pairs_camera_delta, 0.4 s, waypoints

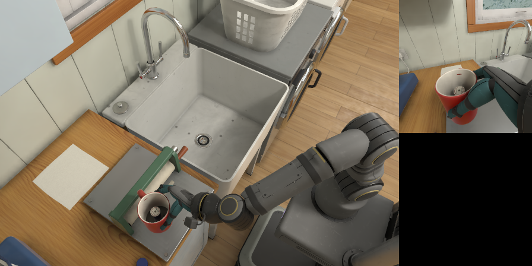R -104 195 732, -71 59 38, -37 -77 51, 70, tips 12 -3 105, 18 81 106, 3 79 105. Camera 875, 0 -56 -83

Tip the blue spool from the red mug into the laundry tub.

position x=+52 y=-94 z=+15 rotation rx=+4.4 ry=+5.4 rz=+8.3 grip=-15 thumb thumb_x=+4 thumb_y=+44 thumb_z=-3 index index_x=+0 index_y=-26 index_z=+1 middle middle_x=+1 middle_y=-20 middle_z=-3
